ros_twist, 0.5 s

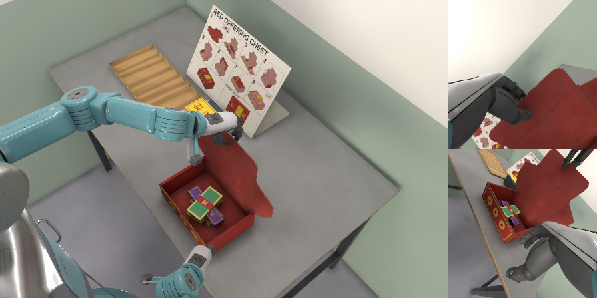R 405 -187 132, 0 0 -100, 88 47 0, 60, tips 15 9 124, 21 84 126, 4 84 125. L 646 -4 317, 27 0 -96, -96 6 -27, 17, tips 15 -31 124, 21 -61 125, 4 -64 125. Base. Camera 268 -492 1173, 33 46 -83, 80 -60 -1

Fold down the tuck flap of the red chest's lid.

right_twist: {linear: {x: 0.000, y: 0.000, z: 0.000}, angular: {x: 0.00, y: 0.00, z: 0.00}}
right_gripper: {position: 0.060}
right_thumb: {thumb_x: 0.000, thumb_y: 0.000, thumb_z: 0.000}
right_index: {index_x: 0.000, index_y: 0.000, index_z: 0.000}
right_middle: {middle_x: 0.000, middle_y: 0.000, middle_z: 0.000}
left_twist: {linear: {x: -0.006, y: 0.002, z: -0.004}, angular: {x: 0.01, y: -0.22, z: 0.00}}
left_gripper: {position: 0.004}
left_thumb: {thumb_x: 0.001, thumb_y: -0.011, thumb_z: 0.000}
left_index: {index_x: 0.000, index_y: 0.014, index_z: 0.000}
left_middle: {middle_x: 0.000, middle_y: 0.013, middle_z: 0.000}
cmd_vel: {linear: {x: 0.000, y: 0.000}, angular: {z: 0.000}}
